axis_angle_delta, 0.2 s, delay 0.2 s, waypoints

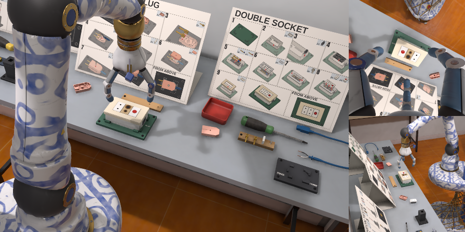R 408 177 144, -1 -1 -100, -37 93 -1, 105, tips 0 -63 147, 51 30 147, -51 30 147. Base. Camera -63 -413 798, 53 47 -70, 72 -69 9

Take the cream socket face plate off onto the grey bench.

position: 0.8 0.1 -3.7; rotation: 0.03 -0.11 0.99 4.4; gripper: 6.7; thumb: 0.0 1.1 0.0; index: -1.3 -0.8 -0.1; middle: 1.3 -0.8 -0.1
base: 0.0 0.0 0.0
